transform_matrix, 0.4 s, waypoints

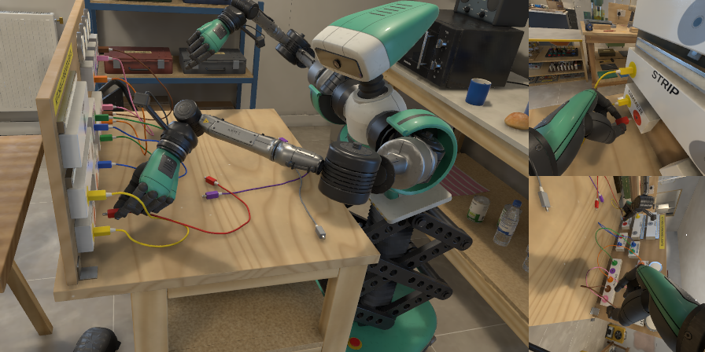R 556 -265 180, 66 -25 -71, 35 94 0, 18, tips 15 24 124, 15 70 125, 6 43 74, -10 40 66, -22 39 59. L 751 267 63, 66 0 -75, -1 -100 0, 1, tips 18 -36 124, 16 -59 125, 7 -45 63, -10 -43 56, -22 -42 51. Base. Camera 715 1016 569, -26 -83 -50, -96 25 9
right matrix: -0.666 0.347 0.661 0.556 0.246 0.938 -0.245 -0.265 -0.705 -0.001 -0.710 0.180; gripper: 0.018; thumb: 0.015 0.024 0.124; index: 0.015 0.070 0.125; middle: 0.006 0.043 0.074; ring: -0.010 0.040 0.066; little: -0.022 0.039 0.059
left matrix: 0.751 -0.011 0.661 0.751 -0.011 -1.000 -0.004 0.267 0.661 -0.004 -0.751 0.063; gripper: 0.001; thumb: 0.018 -0.036 0.124; index: 0.016 -0.059 0.125; middle: 0.007 -0.045 0.063; ring: -0.010 -0.043 0.056; little: -0.022 -0.042 0.051
base: 0.000 0.000 0.000

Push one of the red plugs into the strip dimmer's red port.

right matrix: -0.665 0.347 0.661 0.555 0.246 0.938 -0.245 -0.265 -0.705 -0.001 -0.709 0.180; ring: -0.010 0.040 0.065; little: -0.021 0.039 0.059
left matrix: 0.749 -0.065 0.659 0.759 -0.052 -0.998 -0.040 0.269 0.660 -0.004 -0.751 0.062; gripper: 0.000; thumb: 0.017 -0.043 0.122; index: 0.016 -0.052 0.123; ring: -0.010 -0.044 0.056; little: -0.021 -0.041 0.052
